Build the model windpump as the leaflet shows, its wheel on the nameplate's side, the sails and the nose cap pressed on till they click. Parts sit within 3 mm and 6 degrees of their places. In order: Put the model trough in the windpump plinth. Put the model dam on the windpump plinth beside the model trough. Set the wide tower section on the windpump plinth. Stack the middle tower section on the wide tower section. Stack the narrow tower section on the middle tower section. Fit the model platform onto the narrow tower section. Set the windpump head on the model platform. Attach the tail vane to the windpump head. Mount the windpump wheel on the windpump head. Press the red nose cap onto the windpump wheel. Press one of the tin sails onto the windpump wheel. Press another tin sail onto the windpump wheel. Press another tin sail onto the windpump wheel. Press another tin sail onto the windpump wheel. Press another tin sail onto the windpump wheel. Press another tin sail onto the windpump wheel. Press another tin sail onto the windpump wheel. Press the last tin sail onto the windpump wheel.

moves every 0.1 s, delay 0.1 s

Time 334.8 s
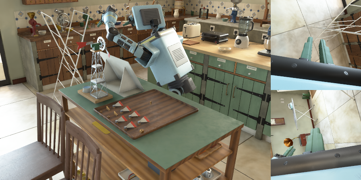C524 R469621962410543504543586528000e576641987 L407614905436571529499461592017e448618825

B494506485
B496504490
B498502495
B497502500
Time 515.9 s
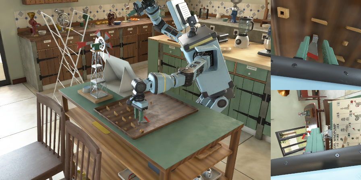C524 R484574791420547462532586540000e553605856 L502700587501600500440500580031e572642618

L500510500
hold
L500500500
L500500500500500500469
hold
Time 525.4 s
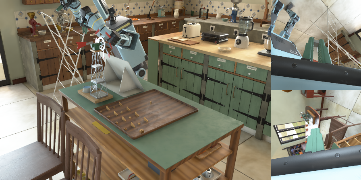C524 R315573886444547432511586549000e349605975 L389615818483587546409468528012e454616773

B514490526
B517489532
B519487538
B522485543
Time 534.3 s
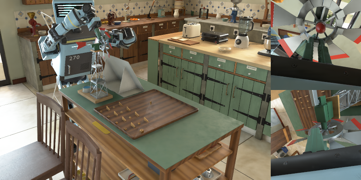C524 R438598686536582456450557565000e356596723 L441599689421500439561501421012e476629794

L500500500
hold
R502500501 L497500498
R504500503 L494500496
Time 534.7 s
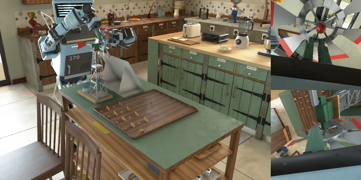C524 R438598686536582456450557565000e357596723 L441599689421500439561501421012e476629794

R506500505 L491500494
R508500508 L490500494
L489501495
hold
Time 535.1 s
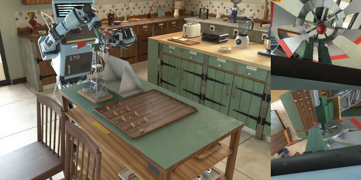C524 R438598686534582455451557566000e357596724 L440599688421500439561501421012e475629793

R507501508 L491500496
R504501506501497498500 L494500498
R501501504 L496500500
R500500502 L499500502
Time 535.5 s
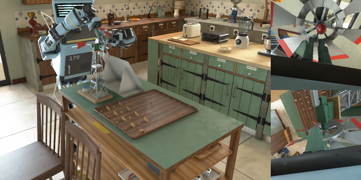C524 R438598686535582455450557565000e357596723 L440599689421500439561501421012e476629793

R499500500 L501500502
R498500498 L503500503
R497500497 L504500503
hold
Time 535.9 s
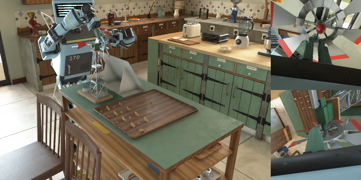C524 R437598685536582456450557565000e355597722 L441599690421500439561501421012e477629794

hold
hold
L498500499500499500500
L495500498500498500510
L496500499500498500505
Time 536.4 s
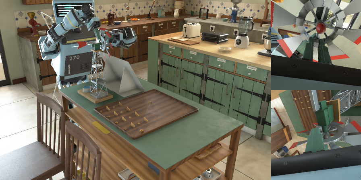C524 R437598685537582456450557565000e355597722 L441599690421500438562501421012e477629794

hold
hold
hold
hold
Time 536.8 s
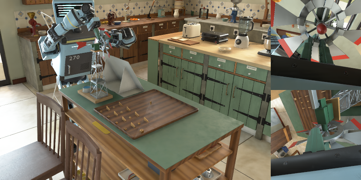C524 R437598685537582456450557565000e355597722 L440599689422500437563501422017e478630795

R494490504 L507499505
R488480508 L514500511
R483473509499499497500 L522501517502499499500
R481471506498499492540 L528503521505498496523
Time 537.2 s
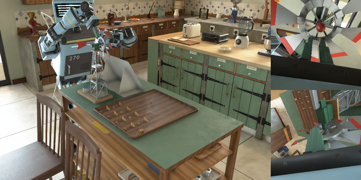C524 R434592688537582456450558565000e352594722 L444599692422500437563501422017e481630799

R475463498496498484500 L537507523510497491500
R470457491493497477500 L544511524514496488500
R466455485492497473500 L547511526516495487500
R468456483492497472500 L545509526516496487500
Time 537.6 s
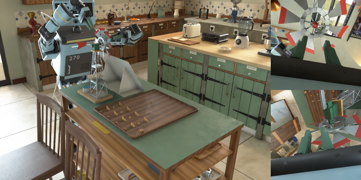C524 R422575686558565451466574558038e333595714 L461602703427521434568504426040e488623808

R477465486493497477500 L537506523513498489500
R486476490494498483500 L526505518510499492500
R494488495497499491500 L514503510
L505501503502500498500
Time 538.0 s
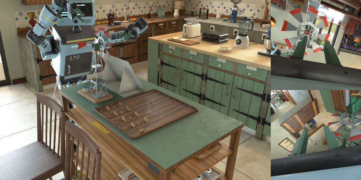C524 R413562681576539448489586550040e322600709 L475605712434542438571507430040e488616812

R501500500500500499500
hold
hold
hold
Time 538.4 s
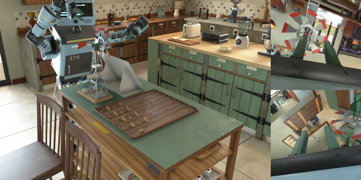C524 R413562681577538448490586549040e322600709 L475605712434543438571507430040e488616811

hold
hold
hold
hold
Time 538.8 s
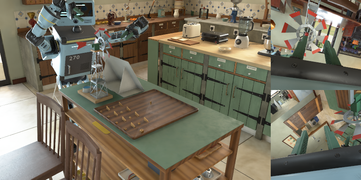C524 R413562681577538448490586549040e322600709 L475605712434543438571507430040e488615811

hold
hold
hold
